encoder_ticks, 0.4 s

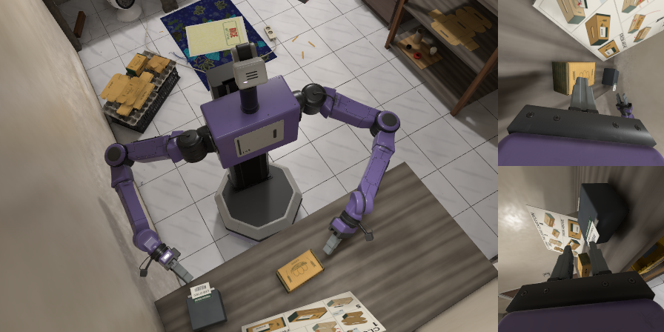R joints 105 117 62 117 140 28 0, 478 -437 118, 85 43 -29, -20 -25 -95, 32. L joints 76 51 101 102 87 45 37, 584 64 127, 37 -73 -57, -6 -64 77, 0. Torso joints 689. Base. Camera 816 -237 1480, -43 11 -89, 38 92 -7
3240,3374,2754,3381,3645,2365,2044,32,2917,2631,3192,3211,3038,2559,2470,0,689,0,0,2048

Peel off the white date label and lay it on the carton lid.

3249,3359,2721,3372,3683,2343,2083,32,2917,2630,3192,3211,3039,2559,2470,0,689,0,0,2048
